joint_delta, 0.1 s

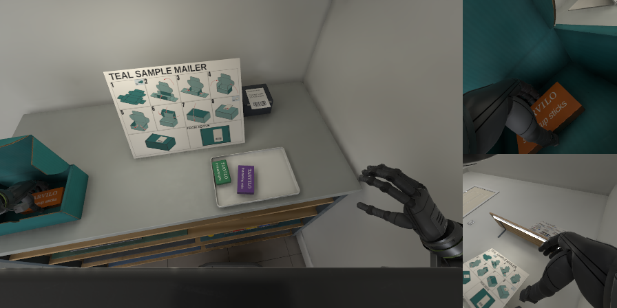R joints -49 13 45 138 137 -62 -80, 265 -252 285, 61 67 -43, 33 28 90, 71, tips 12 -3 104, 18 80 105, 3 81 105, -11 81 102, -23 81 89. L joints -26 51 25 79 68 -42 -19, 355 604 17, -1 0 -100, -98 -20 1, 56, tips 12 1 105, 18 -69 106, 3 -68 105, -10 -67 102, -23 -66 92. Torso joints 850. Base. Head 0 57. Camera 120 1 647, 54 0 -84, 0 -100 0

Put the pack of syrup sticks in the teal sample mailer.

Rt500500500m500500500r500500500l500501499 L500500500500500500500502t500500500i500499500m500499500r500499500l500498500 B500500500
